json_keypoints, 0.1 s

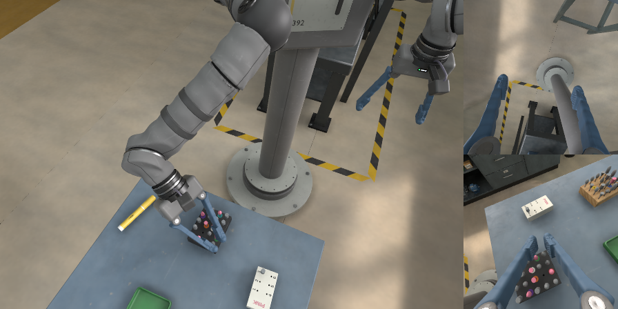R 662 -318 89, 49 50 -71, 71 -70 0, 13. L 416 120 230, 0 0 -100, -37 -93 0, 124. Camera 860 -294 734, -56 4 -83, 7 100 0
{"right": {"points": [602.2, -378.7, 174.5, 649.9, -306.8, 89.5, 673.1, -329.7, 89.4]}, "left": {"points": [415.8, 120.6, 349.9, 389.1, 53.5, 230.0, 442.5, 187.2, 229.8]}}

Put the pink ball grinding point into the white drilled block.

{"right": {"points": [584.5, -415.6, 166.8, 628.1, -341.1, 81.8, 652.5, -362.7, 81.8]}, "left": {"points": [416.2, 120.6, 349.8, 389.4, 53.6, 229.9, 442.8, 187.3, 229.7]}}
